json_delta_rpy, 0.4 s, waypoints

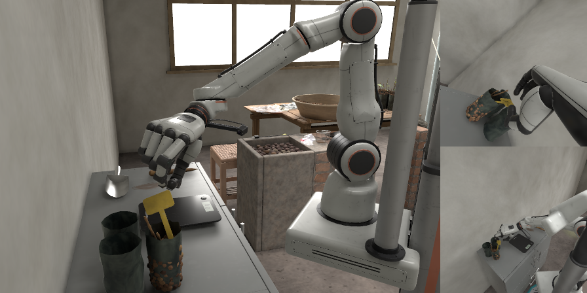R 363 461 984, 10 55 -83, -28 81 51, 17, tips 24 39 154, 24 94 157, 9 62 105, -14 57 93, -30 55 84. Camera -86 990 1297, 48 -82 -30, -87 -50 -1

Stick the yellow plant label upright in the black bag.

{"arm": {"position": {"x": 2.1, "y": 6.3, "z": -5.8}, "rotation": {"roll": -0.1, "pitch": 0.0, "yaw": 4.0}, "thumb": {"thumb_x": -0.1, "thumb_y": 0.2, "thumb_z": 0.6}, "index": {"index_x": -0.1, "index_y": 0.1, "index_z": 0.0}, "middle": {"middle_x": 0.0, "middle_y": 0.4, "middle_z": 0.1}, "ring": {"ring_x": -0.1, "ring_y": 0.2, "ring_z": 0.0}, "little": {"little_x": -0.1, "little_y": 0.4, "little_z": -0.1}}}
